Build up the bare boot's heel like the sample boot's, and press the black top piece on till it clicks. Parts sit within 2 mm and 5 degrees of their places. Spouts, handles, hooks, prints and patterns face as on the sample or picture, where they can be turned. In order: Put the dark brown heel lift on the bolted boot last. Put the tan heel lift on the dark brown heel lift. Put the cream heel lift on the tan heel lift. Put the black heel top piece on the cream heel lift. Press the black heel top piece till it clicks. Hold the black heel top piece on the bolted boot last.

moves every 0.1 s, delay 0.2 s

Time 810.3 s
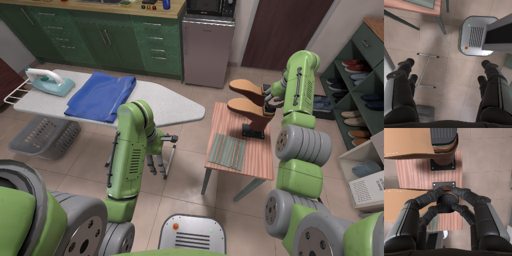C556 R599644382507597522597498478014t518485647i518515646m482515646r482485646e570592295 L471648316513599502493503400126t518574647i518426647m482426647r482574647e452615244

R500516499
R500518499
R500519499r500499502
R501520499
Rm500499502r500498503
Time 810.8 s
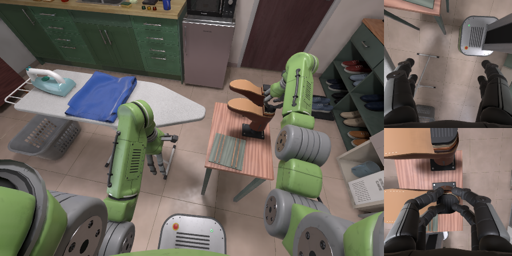C555 R600645384507597523597498478014t518485647i518515646m482515646r482486645e571593297 L471648317513599502493503400126t518574647i518426647m482426647r482574647e453615246

hold
R501517499
R501512499m500499502
R501506499m500499502r500497503
R500500499r500497503
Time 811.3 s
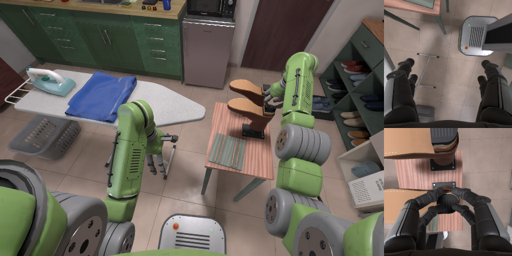C555 R600645384507597522597498477014t518485647i518515646m482515646r482486645e572593298 L471648317513599502493503400126t518574647i518426647m482426647r482574647e453615246

R500496499
R500495499
R499495498m500501499
R499496498r500501499
Rr500502498
